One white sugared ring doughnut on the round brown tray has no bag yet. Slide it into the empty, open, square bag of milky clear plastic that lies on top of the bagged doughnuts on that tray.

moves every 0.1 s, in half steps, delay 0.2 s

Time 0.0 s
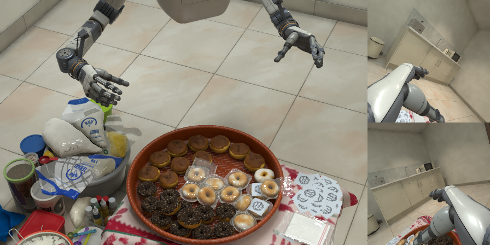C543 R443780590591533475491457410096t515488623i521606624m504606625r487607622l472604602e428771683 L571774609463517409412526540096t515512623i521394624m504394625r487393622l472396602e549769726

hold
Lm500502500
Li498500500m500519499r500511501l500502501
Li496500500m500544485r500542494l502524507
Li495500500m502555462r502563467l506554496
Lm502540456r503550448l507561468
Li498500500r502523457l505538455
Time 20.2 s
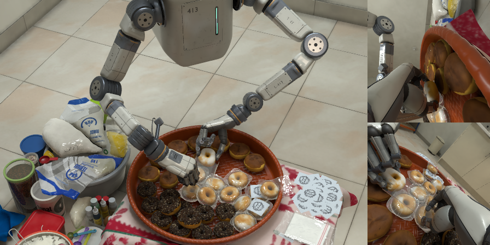C543 R489856566517598495595483472005t515532624i516561625m506544574r490540566l479539560e424814630 L504856595473567430596509472027t515483624i515425625m506457573r490459565l479461559e591791646

L497502490497500500500
L499502494
hold
hold
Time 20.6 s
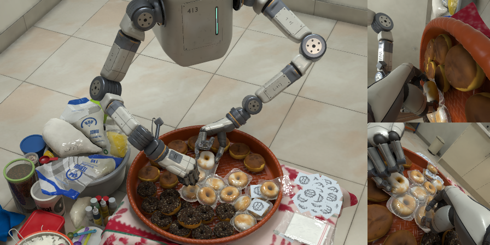C543 R489856566517598495595483472005t515532624i516561625m506544574r490540566l479539560e424814630 L503857592473566429595508472027t515483624i515425625m506457573r490459565l479461559e590792645

L497500498498500503500
L496500495495498504500
L497500490493498502500
L497500490492500501500
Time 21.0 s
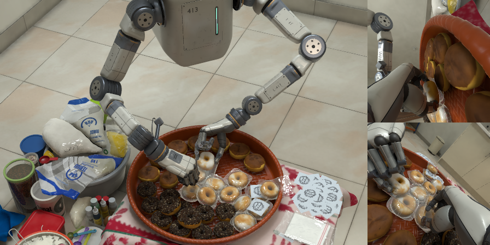C543 R489856566517598495595483472005t515532624i516561625m506544574r490540566l479539560e424814630 L503857592472564429595509472027t515483624i515425625m506457573r490459565l479461559e590793646

L496498489493500502500
L496498492496500502500
L497498490496500502500
L498500493496500502500
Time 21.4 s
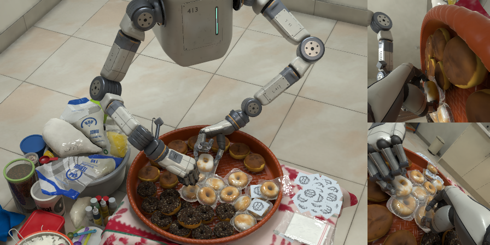C543 R489856566517598495595483472005t515532624i516561625m506544574r490540566l479539560e424814630 L502856589472560425595509472027t515483624i515425625m506457573r490459565l479461559e589796647

hold
hold
hold
L501500496498502499500
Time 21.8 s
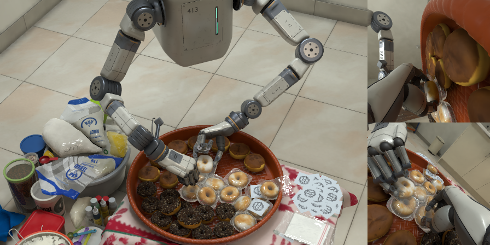C543 R489856566517598495595483472005t515532624i516561625m506544574r490540566l479539560e424814630 L502856588471558424595510471027t515483624i515425625m506457573r490459565l479461559e589797647

L502498491498504499500
L500498493501506498500
L501500496501506498500
L501500496
hold
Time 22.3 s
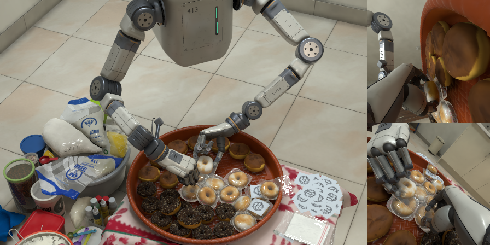C543 R489856566517598495595483472005t515532624i516561625m506544574r490540566l479539560e424814630 L502856587470559425594509468027t515483624i515425625m506457573r490459565l479461559e588794644

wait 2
Lt500499500i500501500
Lt500502500i500497500m500500501
Lt500504500i500494500r500500501l500500501
Lt500504500i500494500m500500501
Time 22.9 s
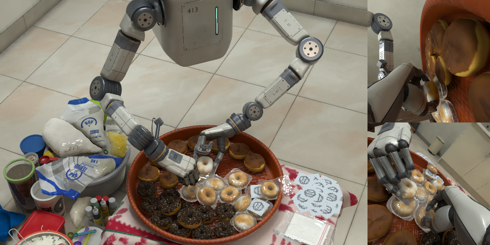C543 R489856566517598495595483472005t515532624i516561625m506544574r490540566l479539560e424814630 L502856586469559425594508468028t515484624i515424626m506457573r490459565l479461559e588794644

hold
Lt500503500i500497500
Lt500504501i500497500
Li500496500
Lt500504501
Lt500504500
Li499495500
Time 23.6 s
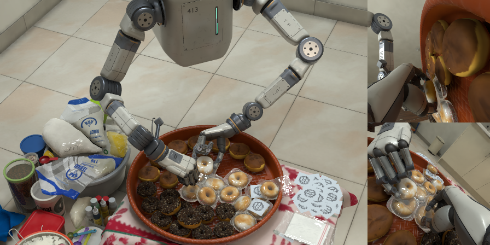C543 R489856566517598495595483472005t515532624i516561625m506544574r490540566l479539560e424814630 L502856587469559425594508468033t515487625i515420626m506457574r490459566l478461560e588794644

Lt500505499
hold
hold
Lt500506500i500495500
Li500494499
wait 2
L500496500t499506500
L500490500500502500500i499493500
L500484500
L500478500t500507500
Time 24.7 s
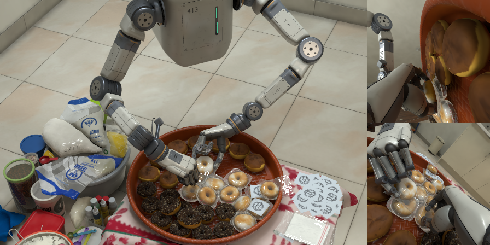C543 R489856566517598495595483472005t515532624i516561625m506544574r490540566l479539560e424814630 L502855587469559425594508467034t515487624i515419625m506457574r490459566l478461560e588793643

L500474500506502499500
L498468499512502497500i500493501
L496470499514502495500
L497476500512502497500
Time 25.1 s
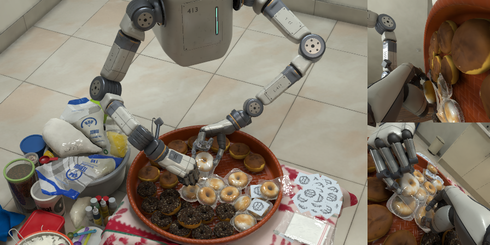C543 R489856566517598495595483472005t515532624i516561625m506544574r490540566l479539560e424814630 L502850587468561427594509466035t515487624i515419625m506457574r490459566l478461560e589786640

L498480499511500496500
L498484499508500496500
Lt499508500
L500498500
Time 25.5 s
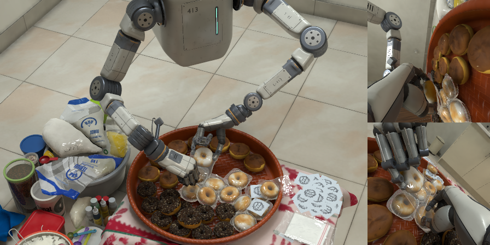C543 R489856566517598495595483472005t515532624i516561625m506544574r490540566l479539560e424814629 L501846587470568433594508467035t515487624i515419626m506457574r490459566l478461560e588776634

Li499493499
hold
hold
R497498500 L498498499504500498500i500492499
R494496501 L498494499510500497500t500508500
